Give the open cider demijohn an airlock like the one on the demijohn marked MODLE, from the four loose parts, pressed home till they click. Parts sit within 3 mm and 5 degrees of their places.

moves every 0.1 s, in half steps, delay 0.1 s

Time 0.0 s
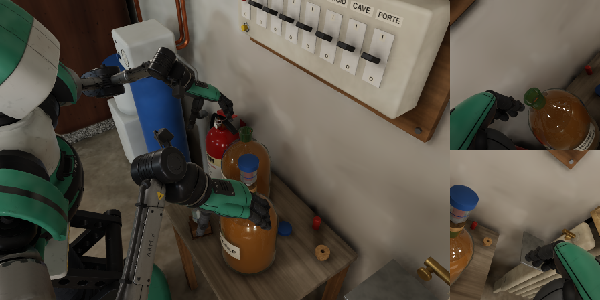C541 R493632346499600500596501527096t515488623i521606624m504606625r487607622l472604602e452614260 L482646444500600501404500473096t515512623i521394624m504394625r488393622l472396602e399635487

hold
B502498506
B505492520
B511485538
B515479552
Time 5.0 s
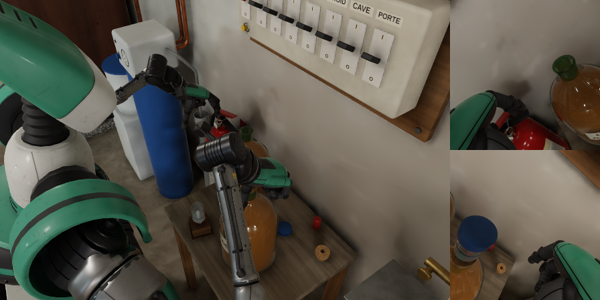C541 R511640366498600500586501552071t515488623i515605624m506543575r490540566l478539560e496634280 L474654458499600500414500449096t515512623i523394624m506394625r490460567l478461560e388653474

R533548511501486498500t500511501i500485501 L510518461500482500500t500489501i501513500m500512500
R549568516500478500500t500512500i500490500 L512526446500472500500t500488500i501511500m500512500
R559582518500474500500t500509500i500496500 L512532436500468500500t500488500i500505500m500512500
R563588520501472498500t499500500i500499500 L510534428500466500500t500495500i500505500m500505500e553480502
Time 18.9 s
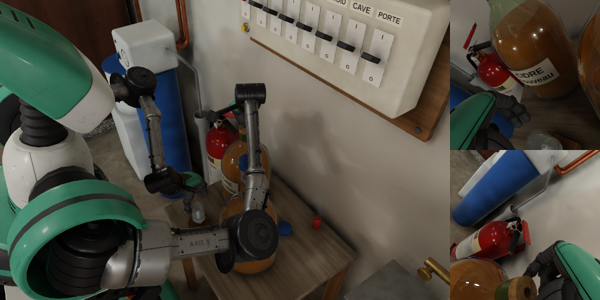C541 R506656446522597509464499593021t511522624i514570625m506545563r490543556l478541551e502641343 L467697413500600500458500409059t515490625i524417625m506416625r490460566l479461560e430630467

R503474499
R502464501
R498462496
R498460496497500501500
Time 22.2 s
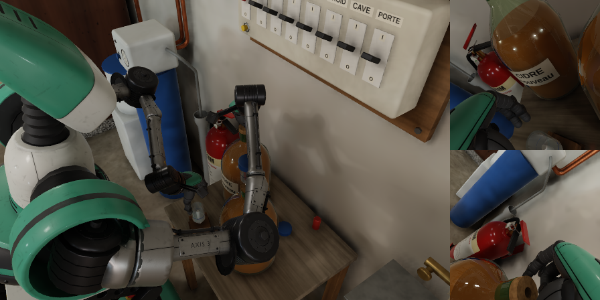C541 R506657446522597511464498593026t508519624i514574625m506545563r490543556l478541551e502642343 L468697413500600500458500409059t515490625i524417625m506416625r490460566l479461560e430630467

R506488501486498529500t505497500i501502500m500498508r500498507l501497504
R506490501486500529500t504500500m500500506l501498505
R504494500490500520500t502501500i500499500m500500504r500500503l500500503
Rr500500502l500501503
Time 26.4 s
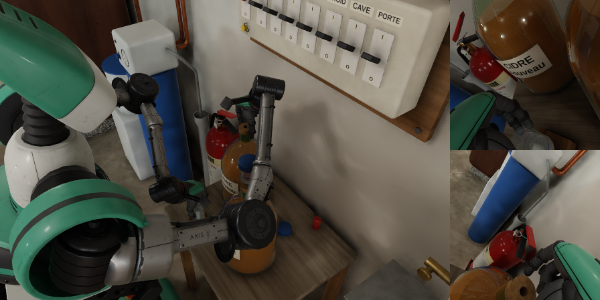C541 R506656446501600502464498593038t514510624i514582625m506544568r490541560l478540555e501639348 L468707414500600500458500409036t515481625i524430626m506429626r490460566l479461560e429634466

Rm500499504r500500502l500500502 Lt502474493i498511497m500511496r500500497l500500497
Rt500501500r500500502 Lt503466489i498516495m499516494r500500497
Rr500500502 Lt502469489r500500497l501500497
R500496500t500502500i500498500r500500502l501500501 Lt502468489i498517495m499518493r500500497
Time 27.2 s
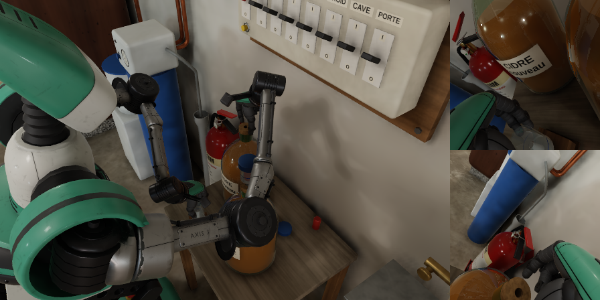C541 R506651446501600502464498593028t515516625i515576626m506543574r490541566l479539559e502637349 L468707414500600500458500409033t515478624i524431625m505430625r490460560l479460554e429634466

R522480427505496484500t500503500i500497500 L507418504e503456514
R537502410507492481500t500505499i500495499 L512400510e508428514
R556520410507486481500t501519496i502482495m500500498r500501498l500501498 L525392520r500499499l500499499e510390514
R572534422507482481500t499500500i500499500m500500501r500501500l500501500 L536396530502500501500e504374512
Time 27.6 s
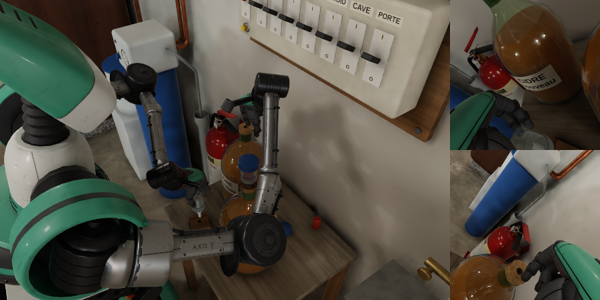C541 R511647433511599506461498592021t515521624i515571625m506544574r490540566l479538559e505639337 L469691415500600500458500409033t515478624i524431625m505430625r490459558l479460552e430625469

R582546441506480483500t499496501i499506501m500500501r500500501 L545398538e492382509
R587556455508480484500i499509502 L548398540r499499499l500499499e481400507
R581568466507482485500 L547398539e474424507
R572580467507484485500 L547398539e475446506
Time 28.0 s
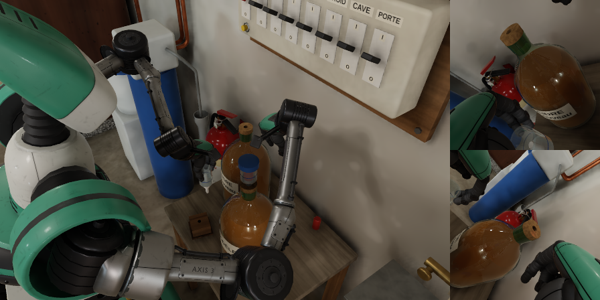C541 R528656421522597515449498586019t514523624i515570625m507544574r490540566l479539559e506643324 L478670421500600500458500409033t515478624i524431625m505430625r490458557l478459552e429601471

R560590469508488484500 L545396538e476454504
R551602471510492485500 L545400538e482458498
R546598475510494485500 L548398537e479438492
R543604477510496485500 L548402540e486442484
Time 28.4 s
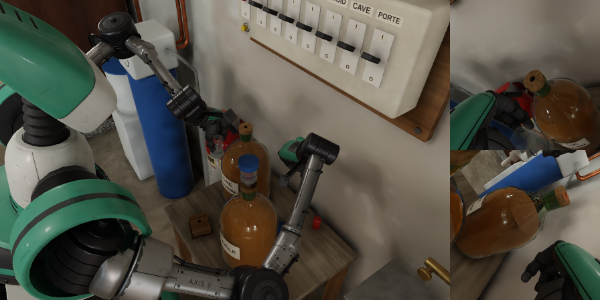C541 R541673415530593523442499581020t514523624i515571625m507544574r490540566l479539559e503648317 L487649429500600500458500409033t515478624i524431625m505430625r490458556l478459551e424590472

R547598482511496483500 L554404546
R550604484511496483500 L559418549
R553598491511496486500 L563436554
R546596494510498488500 L560460552503500499500
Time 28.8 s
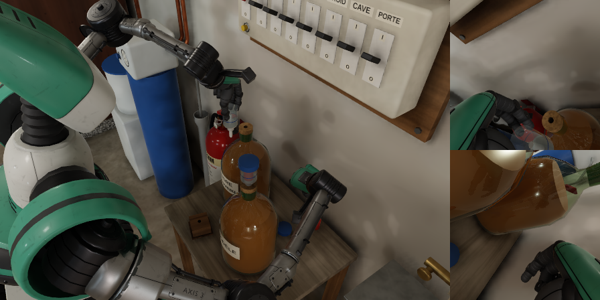C541 R551694411539587530439500579020t514522624i515571625m507544574r490540566l479539559e498654315 L498630438500600499458499409033t515478624i524431625m505430625r490458556l478459551e422582470

R531578496506498490500 L542492538
R517558496 L524516522
R506530499502500497500 L509520508e503502499
hold
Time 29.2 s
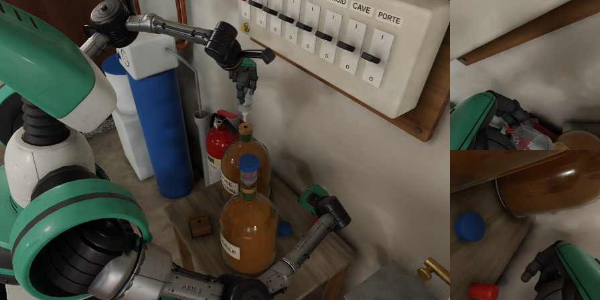C541 R559711410544583535438500578020t514522624i515571625m507544574r490540566l479539559e496658319 L508626446499600500458500409033t515478624i524431625m505430625r490458556l478459551e424582468

hold
hold
L500502500
L498506499
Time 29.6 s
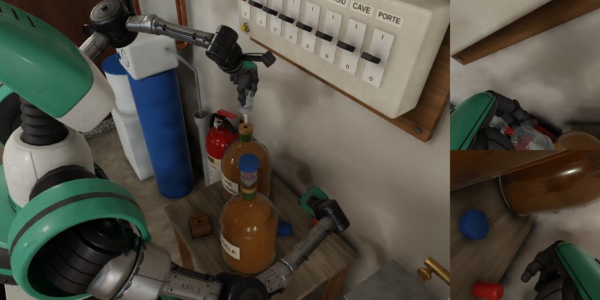C541 R559712410544582536438499578020t514522624i515571625m507544574r490540566l479539559e495658320 L508627446500600500458500409033t515478624i524431625m505430625r490458556l478459551e424582468

L497512498497498501500
L497524498
L498534499
L500538500
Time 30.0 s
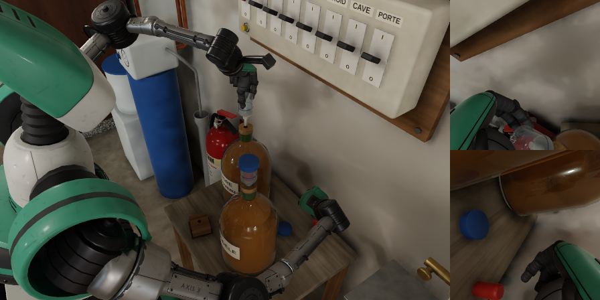C541 R559712410544582535438500579020t514522624i515571625m507544574r490540566l479539559e495658320 L508630446500600499459499409033t515478624i524431625m505430625r490458556l478459551e425583469

L500538500
L498534499
L498530499
L498528499500502500500
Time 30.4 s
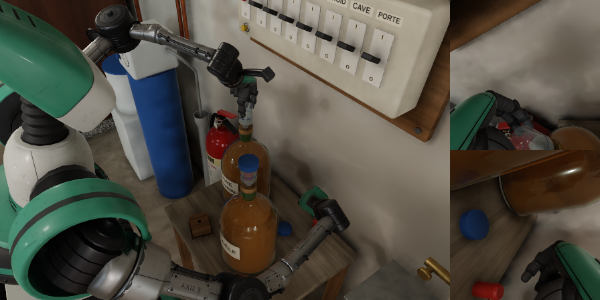C541 R559712410544582535438500579020t514522624i515571625m507544574r490540566l479539559e495658320 L508638446500600499459499409032t515478624i524431625m505430625r490458556l478459551e425587469

L500530500
Lm500516494r500499499
hold
hold
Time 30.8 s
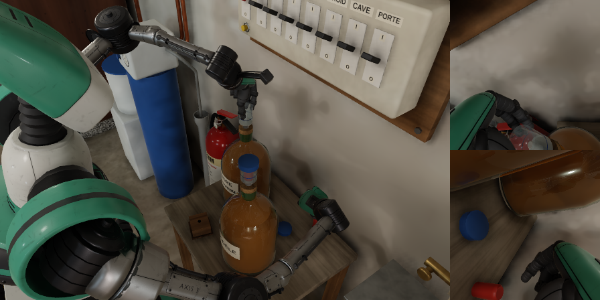C541 R558712410544582535438500579020t514522624i515571625m507544574r490540566l479539559e495658320 L508638446501600500458500409032t515478624i524431625m505430624r490458556l478459551e425587470

hold
hold
R506516501
R508534503497500501500
R508544503
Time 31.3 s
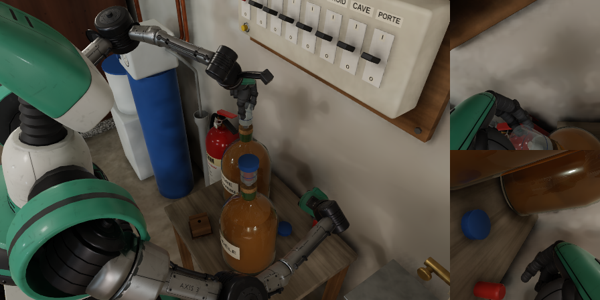C541 R559714410544582535438500579020t514522624i515571625m507544574r490540566l479539559e495658321 L508638446501600500458501409032t515478624i524431625m505430624r490457556l478459551e425587470

R508540503
R504532500 L498524499
R502522501
hold
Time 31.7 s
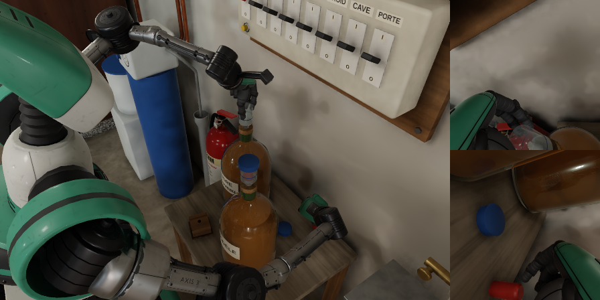C541 R560721410544583535438500578020t514522624i515571625m507544574r490540566l479539559e494658325 L508638446501600500458501409032t515478624i524431625m505430624r490457556l478459551e425587470

R502504501
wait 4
R503502502
hold
R503502502
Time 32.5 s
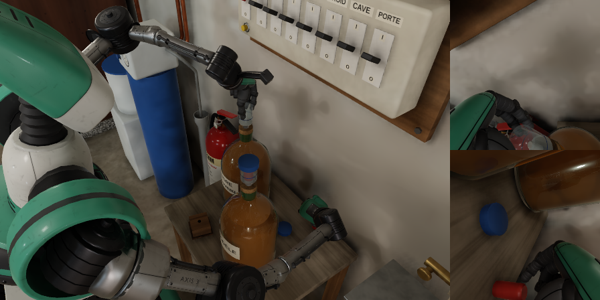C541 R560722410544583535438500578020t514522624i515571625m507544574r490540566l479539559e494659326 L508638446501600500458501409032t515478624i524431625m505430624r490457556l478459551e425587470

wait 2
R500502500t501503500i500499500 L500512500499500502500t502475493i498512497m500512497
Rt501505500i500497500 L499502502t501491498i499504499m500504499
L499500502t500501500i500499500m500500499
Rt500504500i499497500 Lt500501500m500499500
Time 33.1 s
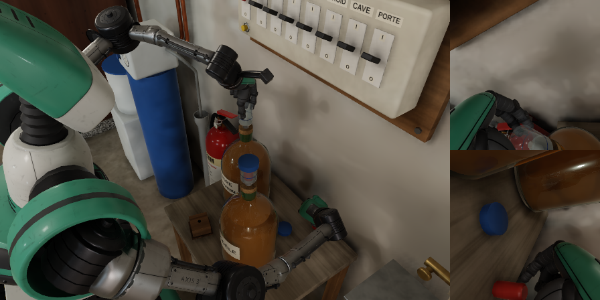C541 R560723410544583534438500579017t515525624i516570625m507544574r490540566l479539559e494659326 L508638446501600500459500409033t515478624i524431625m505430625r490457556l478459551e425587470

Rt500503500i500497500 Lt500501500i500498500m500499500
R498500499t500503500i500496500 Lt500501500i500498500m500498500
R498500499t500503500i500496500 Lt500505500i500494500m500495500r500501501l500501501
Rt500503500i500496500 Lt500510500i500489500m501488500r500501502
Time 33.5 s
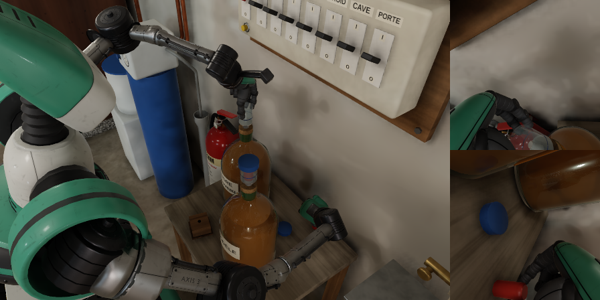C541 R560723410544583534438500579011t515529624i515566625m507544574r490540566l479539559e494659326 L508638446501600500458500409038t515481624i524428625m505427625r490457556l478459551e425587470

Rt500502499i500498499 Lt500510500i500489500m501489501r500500505l501502505
Rt500507498i501493498m500500498r500500498l500500498 Lt500506500r500501504l501501504
Rt501513496i502488496m500500497r500500497 Lr500501507l501502504
Ri502488496m500500497r500500497l501500497 Ll501500504
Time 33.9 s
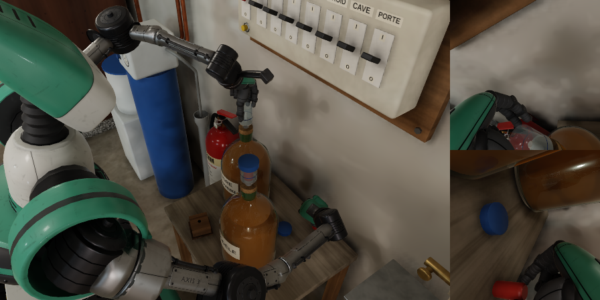C541 R560723410544583534438500579009t515530624i515564625m507544574r490540566l479539559e494659326 L508638446501600500458500409060t515491624i524416625m506416625r490458560l478461555e425587470

Rt502513496i502488496m500500497r500500497 Lr500501504
Rt501508498i501493498m500500497r500500497l501501498 Lr500500502l500500502
R498500499t500504499i500497499m500500497r500500497l500500498 Lr500500501l500500501
R497498498m500500497r500500497l500500498
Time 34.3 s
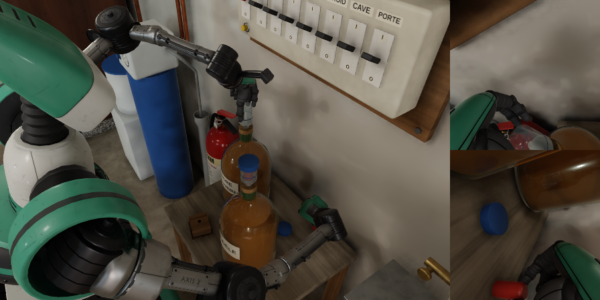C541 R560723410544583534438500579007t515531624i516563625m507544569r490540561l479540555e494659326 L508638446501600500458500409061t515491624i524416625m506415625r490460566l479461559e425587470

Rm500500497r500501498l500500498
Rt501505499i501495499m500500497
hold
Rr499501499l500501499
